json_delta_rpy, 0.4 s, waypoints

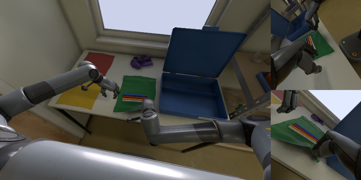R 415 8 841, 16 3 -99, 99 4 16, 0, tips 15 42 123, 24 49 124, 6 50 126, -13 47 121. L 455 229 867, -8 11 -99, -16 98 12, 38, tips 17 -19 124, 26 -73 125, 6 -74 125, -15 -75 121. Base. Head 10 56. Camera 120 12 1476, 55 10 -83, 17 -99 0

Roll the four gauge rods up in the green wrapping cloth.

{"right": {"position": {"x": 4.4, "y": 0.5, "z": 6.2}, "rotation": {"roll": 0.8, "pitch": 0.5, "yaw": 1.2}, "thumb": {"thumb_x": 5.1, "thumb_y": 26.0, "thumb_z": -12.0}, "index": {"index_x": -0.9, "index_y": -16.7, "index_z": -7.6}, "middle": {"middle_x": 0.0, "middle_y": -9.8, "middle_z": -4.8}, "ring": {"ring_x": 0.5, "ring_y": 0.0, "ring_z": 0.0}}, "left": {"position": {"x": -17.9, "y": -7.7, "z": 5.7}, "rotation": {"roll": -5.1, "pitch": -1.8, "yaw": 13.9}, "grip": 0.28, "thumb": {"thumb_x": 0.5, "thumb_y": -4.6, "thumb_z": -1.0}, "index": {"index_x": 0.0, "index_y": 4.3, "index_z": -0.5}, "middle": {"middle_x": 0.0, "middle_y": 2.9, "middle_z": -0.5}, "ring": {"ring_x": -0.2, "ring_y": 2.4, "ring_z": 0.0}}}
